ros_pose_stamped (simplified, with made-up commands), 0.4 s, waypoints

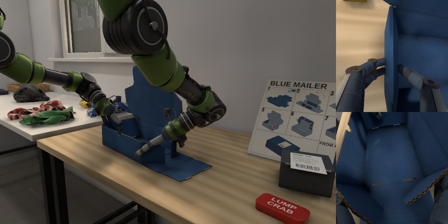R 463 -60 36, 4 68 -73, 100 -8 -2, 126, tips 0 -93 134, 12 92 135, -12 94 136. L 456 177 46, 38 -20 -90, -11 -98 17, 20, tips 0 18 141, 12 -19 144, -12 -19 144. Base. Camera -72 -619 330, 70 68 -21, 70 -72 1
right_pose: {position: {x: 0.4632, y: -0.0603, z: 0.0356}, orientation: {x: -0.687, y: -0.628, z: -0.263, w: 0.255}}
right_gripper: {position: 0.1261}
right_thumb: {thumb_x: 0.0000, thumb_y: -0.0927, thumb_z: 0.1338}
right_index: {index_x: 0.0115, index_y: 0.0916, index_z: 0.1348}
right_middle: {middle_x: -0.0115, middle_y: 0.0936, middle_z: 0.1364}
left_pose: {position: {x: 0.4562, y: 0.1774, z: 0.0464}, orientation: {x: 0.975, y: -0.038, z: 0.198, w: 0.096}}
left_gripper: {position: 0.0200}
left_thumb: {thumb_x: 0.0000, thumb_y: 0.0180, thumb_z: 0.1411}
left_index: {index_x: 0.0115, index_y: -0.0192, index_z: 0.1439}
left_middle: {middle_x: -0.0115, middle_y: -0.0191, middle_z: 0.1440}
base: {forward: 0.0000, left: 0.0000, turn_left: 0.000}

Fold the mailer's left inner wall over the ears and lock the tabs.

right_pose: {position: {x: 0.4635, y: -0.0590, z: 0.0354}, orientation: {x: -0.689, y: -0.626, z: -0.264, w: 0.253}}
right_thumb: {thumb_x: 0.0000, thumb_y: -0.0905, thumb_z: 0.1351}
right_index: {index_x: 0.0115, index_y: 0.0897, index_z: 0.1358}
right_middle: {middle_x: -0.0115, middle_y: 0.0935, middle_z: 0.1364}
left_pose: {position: {x: 0.4544, y: 0.1797, z: 0.0450}, orientation: {x: 0.975, y: -0.039, z: 0.198, w: 0.094}}
left_gripper: {position: 0.0015}
left_thumb: {thumb_x: 0.0000, thumb_y: 0.0010, thumb_z: 0.1356}
left_index: {index_x: 0.0115, index_y: 0.0015, index_z: 0.1379}
left_middle: {middle_x: -0.0115, middle_y: 0.0024, middle_z: 0.1367}
base: {forward: 0.0002, left: -0.0002, turn_left: 0.000}
